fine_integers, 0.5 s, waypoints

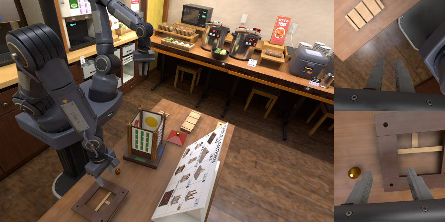R 389 -215 74, 14 0 -99, 1 -100 0, 54. L 240 279 312, 0 0 -100, -67 -74 0, 18. Base. Camera 733 -510 772, -30 74 -61, 89 45 11
38862,-21519,7428,-31327,-163,-2230,5424,24007,27891,31180,29271,-11301,50,1757,0,0,0

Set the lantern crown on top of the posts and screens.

40662,-21499,2942,-31330,-158,-2245,5425,24048,27860,31146,29267,-11304,47,1757,2,20,2
